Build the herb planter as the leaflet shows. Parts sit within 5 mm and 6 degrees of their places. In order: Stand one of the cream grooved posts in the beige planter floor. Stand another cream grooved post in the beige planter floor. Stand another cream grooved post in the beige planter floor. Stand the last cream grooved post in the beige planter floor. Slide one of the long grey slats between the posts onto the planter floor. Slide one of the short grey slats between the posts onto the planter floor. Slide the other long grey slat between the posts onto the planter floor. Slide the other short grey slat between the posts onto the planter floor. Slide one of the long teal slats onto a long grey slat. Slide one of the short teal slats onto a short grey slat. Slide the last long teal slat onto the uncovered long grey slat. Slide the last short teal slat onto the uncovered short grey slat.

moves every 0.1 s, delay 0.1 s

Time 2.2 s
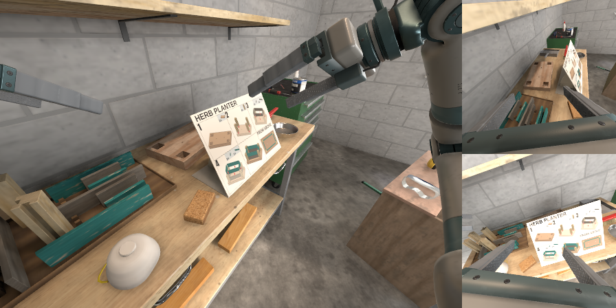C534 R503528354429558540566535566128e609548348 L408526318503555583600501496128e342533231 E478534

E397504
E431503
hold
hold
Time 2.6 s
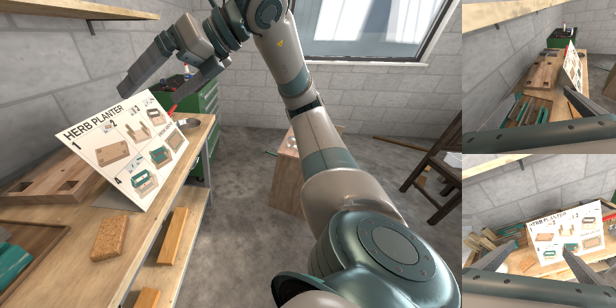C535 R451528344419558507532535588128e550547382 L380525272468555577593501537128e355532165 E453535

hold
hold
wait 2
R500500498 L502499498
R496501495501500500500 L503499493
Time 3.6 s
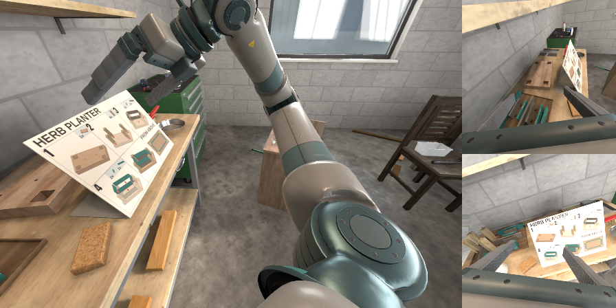C535 R442529338419558505530533590128e535545383 L380525262465555576591502540128e359533153 E451535

R452510459506499499500 L516499441
R451511458507500499500 L517499439
R451510458507500499500 L518498439
R451510459507500499500 L518499440
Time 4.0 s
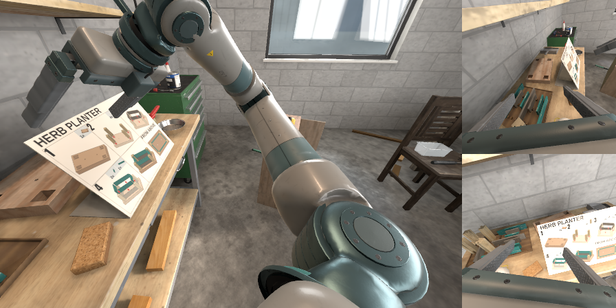C535 R425533325420559509529526592128e510539379 L386525242465555576591502541128e367537134 E451535

R451510459506499499500 L518499442
R451511459506499499500 L516499449
R451510460506499499500 L514499458
R451511460506500500500 L511499470
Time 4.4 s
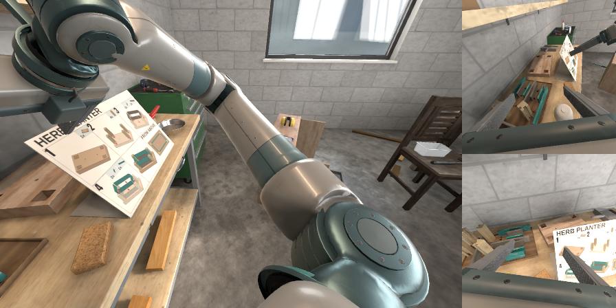C535 R407537310421560513529518594128e487535369 L391525222465555576591502541128e378543118 E451535

R451511460506500500500e448491464 L508499481
R451511460506499500500 L505499490
R451510460506499499500
R452510461506499499500
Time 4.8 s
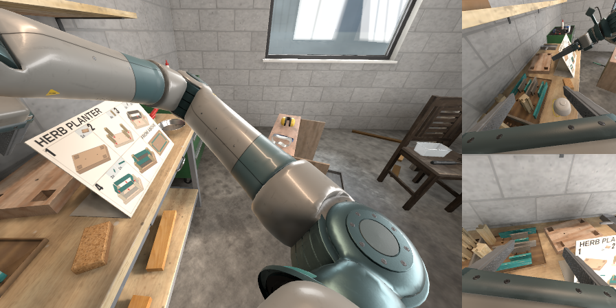C535 R389542296422560517529510595128e469531356 L393525216466555576591501540128e381545114 E451535

R453509461506499500500
R458508465506499500500
R465506471505499500500
R475504480
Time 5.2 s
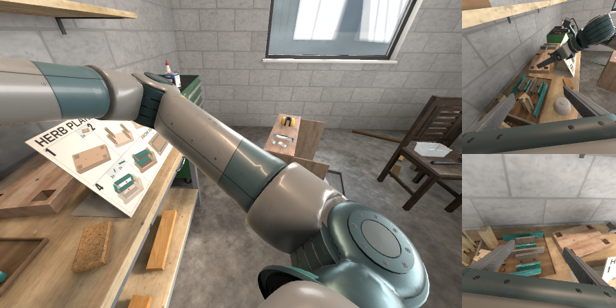C535 R372546282423560521528502596128e456530341 L393525216466555576591501540128e381544114 E451535

R484502487502500501500
R493500494501500501500
hold
hold
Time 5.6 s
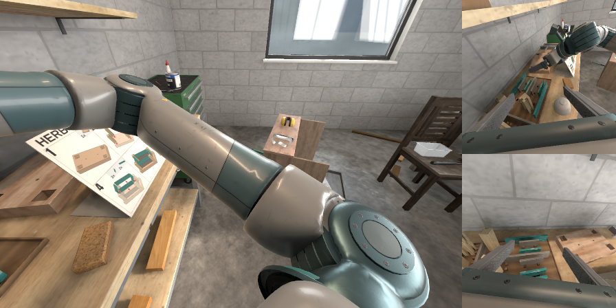C535 R366547278423559523529500596128e452529337 L394525216466555576591501540128e381544114 E451535

hold
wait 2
R503498500 L503498500
hold
hold
